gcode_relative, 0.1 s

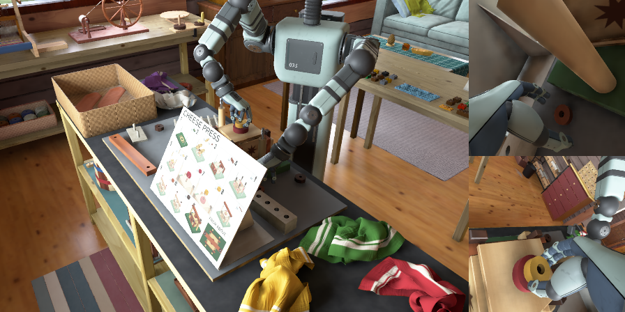R 467 -115 985, 1 1 -100, 6 100 1, 30, tips 12 16 104, 20 60 105, 5 58 105, -8 36 47. L 617 27 868, 2 0 -100, -60 80 -1, 66, tips 13 1 105, 20 -79 105, 5 -78 105, -8 -34 56. Base. Camera 1566 372 1633, -76 -35 -55, -42 91 0

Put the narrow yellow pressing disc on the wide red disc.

T1 G91 G1 X0.0 Y-0.1 Z-0.5 A0.0 B0.0 C0.0 S15.6
T2 G91 G1 X0.0 Y0.0 Z0.0 A0.0 B0.0 C0.0 S66.1
